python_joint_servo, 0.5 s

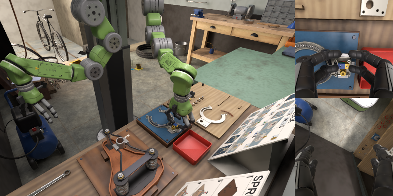R joints 92 -31 64 83 111 158 -11, 69 -525 845, 0 0 -100, 87 50 0, 126, tips 18 -74 147, 18 74 147, -18 74 147, -18 -74 147. L joints -33 30 41 26 132 124 -12, 552 -87 843, 0 9 -100, 100 -2 0, 13, tips 18 16 129, 18 -13 128, -18 -19 131, -18 18 130. Torso joints 673. Base. Camera 838 -564 1365, -59 57 -58, 69 72 1
right.servo_j([1.607, -0.532, 1.115, 1.448, 1.939, 2.758, -0.191])
right.gripper.move(0.126)
right.move_thumb(0.018, -0.074, 0.147)
right.move_index(0.018, 0.074, 0.147)
right.move_middle(-0.018, 0.074, 0.147)
right.move_ring(-0.018, -0.074, 0.147)
left.servo_j([-0.576, 0.521, 0.722, 0.449, 2.308, 2.164, -0.205])
left.gripper.move(0.013)
left.move_thumb(0.018, 0.016, 0.129)
left.move_index(0.018, -0.013, 0.128)
left.move_middle(-0.018, -0.019, 0.131)
left.move_ring(-0.018, 0.018, 0.130)
torso.move(0.673)
base.move(0.000, 0.000, 0.000)

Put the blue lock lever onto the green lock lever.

left.servo_j([-0.576, 0.517, 0.722, 0.452, 2.309, 2.162, -0.204])
left.gripper.move(0.014)
left.move_thumb(0.018, 0.017, 0.130)
left.move_index(0.018, -0.015, 0.129)
left.move_middle(-0.018, -0.015, 0.129)
left.move_ring(-0.018, 0.015, 0.129)
